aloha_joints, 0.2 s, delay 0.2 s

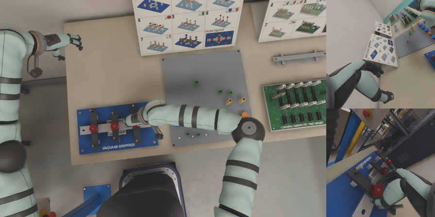R joints 75 47 -84 101 101 -45 -7, 432 -29 59, 0 -2 -100, 11 99 -2, 28, tips 13 19 104, 20 60 105, 5 59 105. L joints 91 31 -43 36 118 -95 -12, 662 123 296, 0 0 -100, -49 87 0, 50, tips 13 -8 105, 20 -71 106, 5 -71 106. Torso joints 298. Base. Camera 308 -125 1042, 17 -2 -99, -15 -99 0
[1.590, 0.545, -0.748, 0.622, 2.063, -1.654, -0.206, 0.62, 0.013, -0.008, 0.105, 0.020, -0.071, 0.106, 0.005, -0.071, 0.106, 1.317, 0.814, -1.472, 1.770, 1.769, -0.782, -0.120, 0.35, 0.013, 0.019, 0.104, 0.020, 0.060, 0.105, 0.005, 0.059, 0.105, 0.298, 0.000, 0.000, 0.000]

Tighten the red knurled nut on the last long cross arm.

[1.589, 0.547, -0.747, 0.625, 2.064, -1.654, -0.205, 0.62, 0.013, -0.008, 0.105, 0.020, -0.071, 0.105, 0.005, -0.071, 0.106, 1.305, 0.578, -1.333, 1.342, 2.472, -1.509, -1.050, 0.36, 0.013, 0.018, 0.104, 0.020, 0.060, 0.105, 0.005, 0.059, 0.104, 0.298, 0.000, 0.000, 0.000]
